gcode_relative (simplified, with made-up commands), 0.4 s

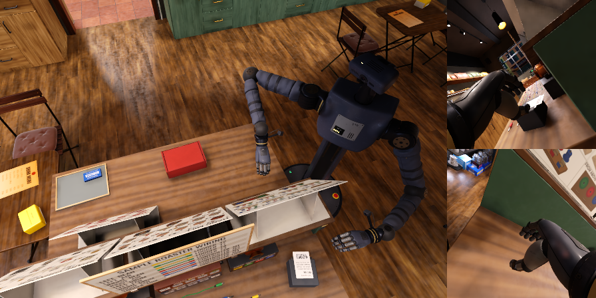R 387 -271 137, 6 5 -100, 76 64 8, 63, tips 15 8 125, 21 86 125, 4 86 126, -13 86 122, -27 88 109. L 566 191 154, 56 -55 -62, -44 43 -79, 30, tips 15 -24 124, 21 -69 125, 4 -69 125, -13 -70 122, -27 -72 109. Base. Camera 1112 -39 1382, -47 -32 -82, -55 83 -1

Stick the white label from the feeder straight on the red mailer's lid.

T1 G91 G1 X0.0 Y0.0 Z0.0 A0.0 B0.0 C0.0 S63.1
T2 G91 G1 X29.0 Y-17.1 Z-12.0 A-0.1 B0.1 C-1.5 S29.7
